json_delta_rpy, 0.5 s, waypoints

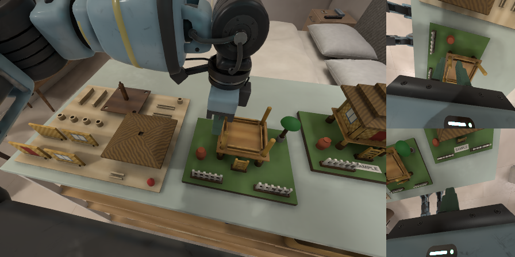R 421 -351 279, 0 -1 -100, -1 -100 1, 0. L 454 10 165, 0 2 -100, 100 -1 0, 26. Base. Head 11 51. Camera 197 15 460, 61 13 -78, 20 -98 0

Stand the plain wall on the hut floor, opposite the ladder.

{"right": {"position": {"x": 0.0, "y": 0.1, "z": 0.1}, "rotation": {"roll": -0.1, "pitch": 0.0, "yaw": 0.0}}, "left": {"position": {"x": -10.3, "y": 195.7, "z": -25.6}, "rotation": {"roll": 3.1, "pitch": -0.1, "yaw": -0.1}}, "base": {"forward": 0.0, "left": 0.2, "turn_left": 0.0}}
